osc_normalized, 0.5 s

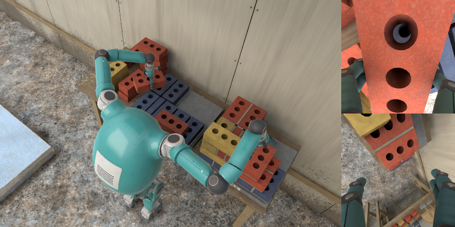R 309 -595 468, 26 -26 -93, 85 -39 35, 126, tips 0 -75 146, 12 74 147, -12 74 147. L 501 303 197, 3 6 -100, -52 -85 -7, 96, tips 0 60 146, 12 -53 147, -12 -53 147. Base. Camera -550 -620 1704, 49 34 -80, 60 -80 4

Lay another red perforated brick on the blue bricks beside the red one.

[0.000, 0.000, 0.000, 0.000, 0.000, 0.000, -1.00, 0.000, 0.000, 0.000, 0.000, 0.000, 0.000, 0.000, 0.000, 0.000, 0.002, -0.711, -0.003, -0.014, 0.004, -0.563, -0.29, 0.000, 0.000, 0.000, 0.000, 0.000, 0.000, 0.000, 0.000, 0.000, 0.000, 0.000, 0.000]
